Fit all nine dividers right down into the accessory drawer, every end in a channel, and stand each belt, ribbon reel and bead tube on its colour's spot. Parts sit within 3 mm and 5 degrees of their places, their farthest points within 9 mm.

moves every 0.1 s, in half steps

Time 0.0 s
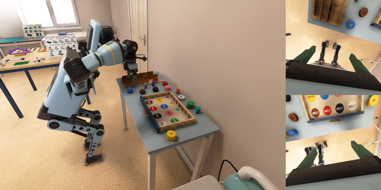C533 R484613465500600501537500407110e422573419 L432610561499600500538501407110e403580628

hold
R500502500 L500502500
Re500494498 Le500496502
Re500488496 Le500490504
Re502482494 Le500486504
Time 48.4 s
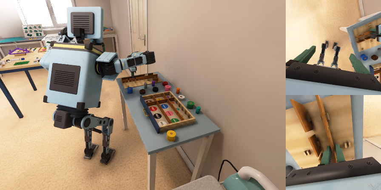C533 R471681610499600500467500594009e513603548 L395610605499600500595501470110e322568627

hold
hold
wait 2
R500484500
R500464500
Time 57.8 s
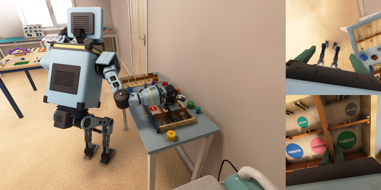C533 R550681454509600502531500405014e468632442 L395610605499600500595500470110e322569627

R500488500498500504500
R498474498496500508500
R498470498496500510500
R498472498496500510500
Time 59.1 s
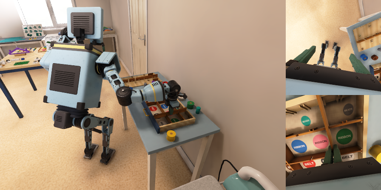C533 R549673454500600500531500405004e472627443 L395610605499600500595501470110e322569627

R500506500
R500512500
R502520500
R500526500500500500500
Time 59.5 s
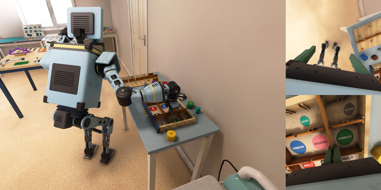C533 R549676454501600500531500405004e472628443 L395610605499600500595500470110e322569627

R500528500
R500526500
R500522500
R500520500
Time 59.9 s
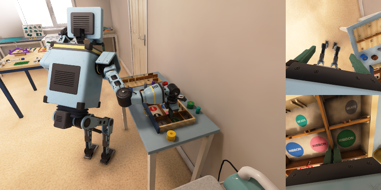C533 R549680454500600499531499405004e472629443 L395610605499600500595500470110e322569627

R500516500
R500516500
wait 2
R500508498
R500502498500500502510
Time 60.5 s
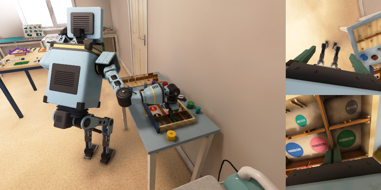C533 R549680454501600499531499405004e472630443 L394610605499600500595500470110e322569627

hold
hold
hold
R500496500
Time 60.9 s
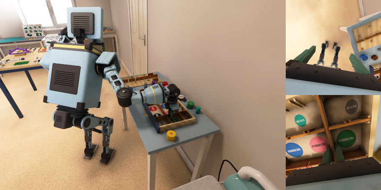C533 R549680454500600499531499405014e472630443 L395610605499600500595500470110e322569627

R500482500
R500466500
R500442502
R498426510500500500510
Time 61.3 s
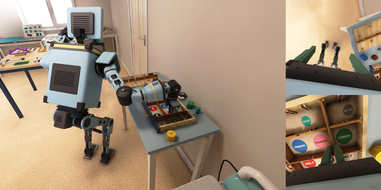C533 R549673454500600499531500405014e473627443 L395610605499600500595501470110e322568627

R489432536
R481452568e502484498
R477472590e502494500
R476484598e508488502
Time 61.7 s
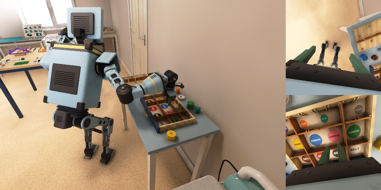C533 R545661470500600499531499405024e474623443 L395610605499600500595501470110e322569627

R474492604500498500500e514480504
R472498604e520482508
R472502604
R474500606
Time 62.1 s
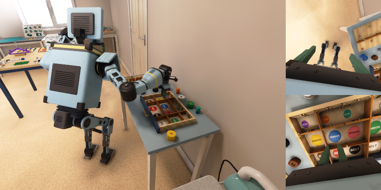C533 R538661492500600499531499405024e478620444 L395610605499600500595501470110e322569627

R476498606
R474500604
R474500604
R474498604
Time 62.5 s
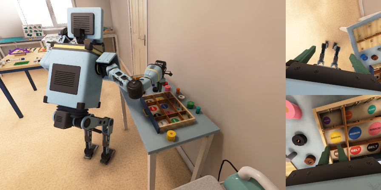C533 R532661515499600499531500405024e488620451 L395610605499600500595501470110e322569627

R474498604
R474500604502500498500e557482553
R474500604
R472500604500498500500
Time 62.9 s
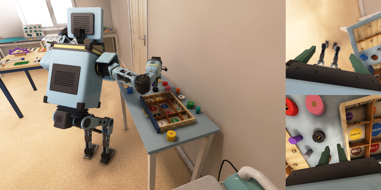C533 R527661535500600500531500405024e501617463 L395610605499600500595501470110e322569627

R474498606
R474498604
R474498604502500500500
R474498606
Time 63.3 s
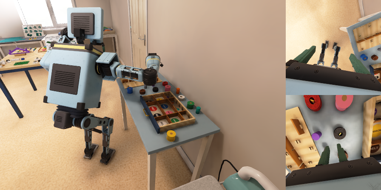C533 R520661561500600500532500405024e512614482 L395610605499600500595501470110e322569627

R474500606
R474500606
R474498604
R472498604502498500500
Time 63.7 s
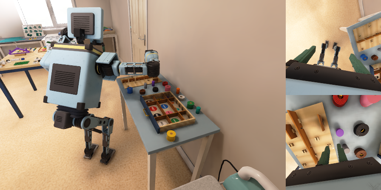C533 R514661584499600500532500405024e519608504 L395610605499600500595501470110e322569627

R472504604
R474508604
R476520596
R479530584e491500584 Le500498500
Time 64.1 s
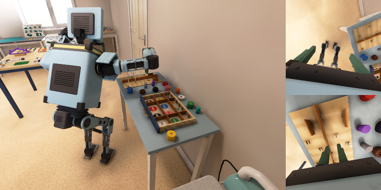C533 R508664605499600500533500406024e519604526 L395610605499600500595501470110e322569627

R487534554e493508552
R492534526e496508524
R498522508
R500508502
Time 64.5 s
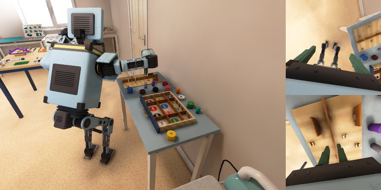C533 R506670611499600500533500406024e518605534 L395610605499600500595501470110e322569627

hold
hold
hold
R502510498
R502522498
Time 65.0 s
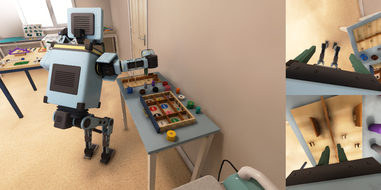C533 R506672610499600500533500406024e518606534 L395610605499600500595500470110e322569627

R502534498e500500500
R502540498e498494506
R502536498
R500528498
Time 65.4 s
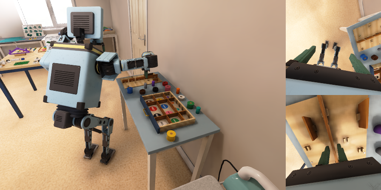C533 R507679610499600500533500406024e518605535 L395610605499600500595501470110e322568627

R500518500
R500508502
R500504500
hold
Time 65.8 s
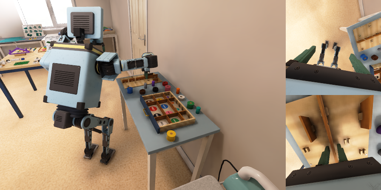C533 R507681610499600500533500406024e518606535 L395610605499600500595501470110e322568627

hold
R500500500500500500476
hold
hold
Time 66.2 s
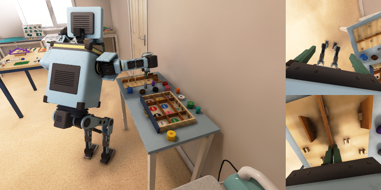C533 R507681610499600500533500406004e518606535 L395610605499600500595500470110e322568627

hold
hold
hold
R500482500
R500462500
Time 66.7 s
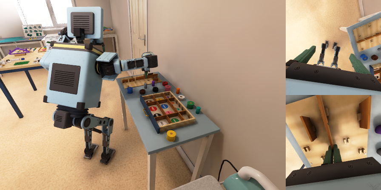C533 R507679610499600500533500406004e518606535 L395610605499600500595501470110e322568627

R500438498
R500422492
R507426466
R515442436
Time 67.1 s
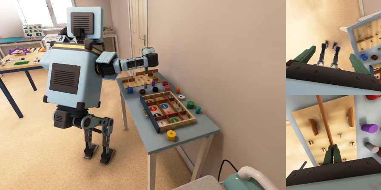C533 R508664605500600500533501406004e519601530 L395610605499600500595500470110e322568627

R521464410e510516406
R522480398
R524492394
R524496394
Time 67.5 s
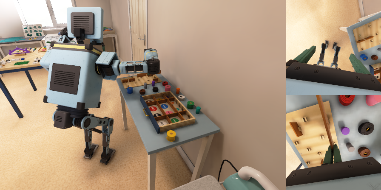C533 R513659583500600501533501406004e520606508 L395610605499600500595500470110e322568627

R524502394498502500500
R524502394
R524502394
R524502394
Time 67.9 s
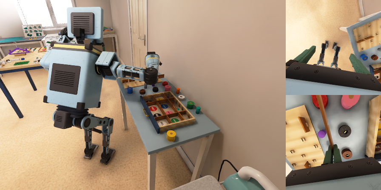C533 R518659563500600500532501405004e514614486 L395610605499600500595500470110e322568627

R524502394e453538409
R524502394
R524500396498502500500
R524500396e441514425
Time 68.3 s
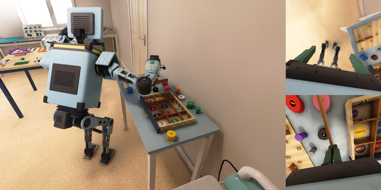C533 R524659537500600501532501405004e503623467 L395610605499600500595500470110e322569627

R524502394e437486423
R524500394e435482429
R524500394e435492439
R524500396
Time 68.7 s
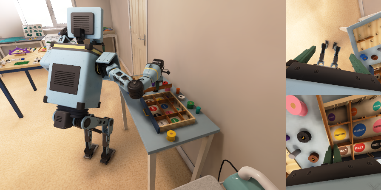C533 R530659514500600500532500405004e489621452 L395610605499600500595500470110e322569627

R524502394
R524502394500502500500
R522504394
R522506396
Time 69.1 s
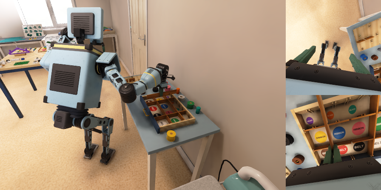C533 R535660494500600501531501405004e477622444 L395610605499600500595500470110e322569627

R522516402
R521526414
R513532444
R508532474
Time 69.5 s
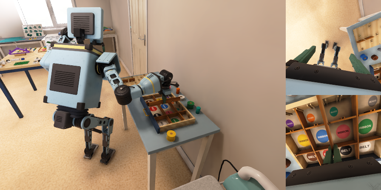C533 R539665475501600500531500405004e471624441 L395610605499600500595500470110e322569627

R504522492
R500510498
hold
hold
hold
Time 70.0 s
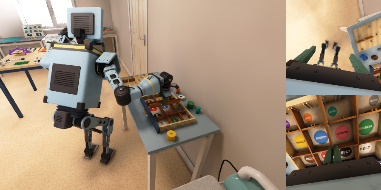C533 R539667475501600500531500405004e470625441 L395610605499600500595500470110e322569627

R502508502500502502500
R502514504
R502516502
R500516502
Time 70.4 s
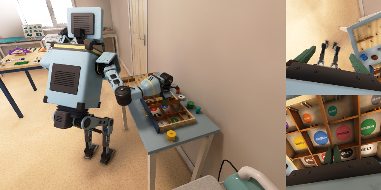C533 R540670475500600500530500405004e471625442 L395610605499600500595501470110e322569627

R500516500
R500516500
R500516500
R500520500
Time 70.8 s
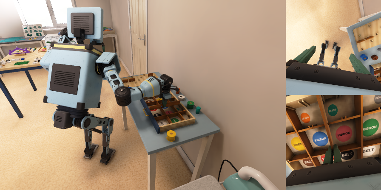C533 R540673475500600500530500405004e470626442 L395610605499600500595500470110e322569627

R500520500
R500518500500500502510
R500512500
hold
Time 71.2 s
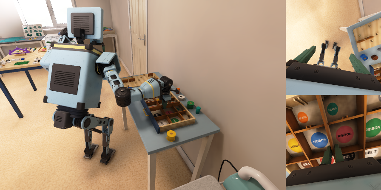C533 R540676475500600500530500405012e470628442 L395610605499600500595500470110e322569627

R500502502
hold
R500500500
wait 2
R504498502
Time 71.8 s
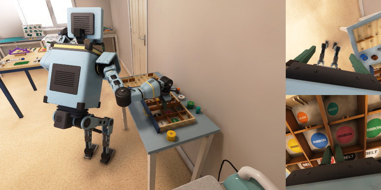C533 R540676475500600500530500405014e470628442 L395610605499600500595501470110e322569627

R510496504
R512498504
R510500502
hold
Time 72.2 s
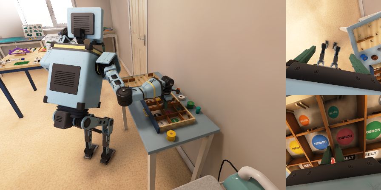C533 R542676476500600500530500405014e472627443 L395610605499600500595501470110e322569627

hold
R500500500500500498486
hold
hold
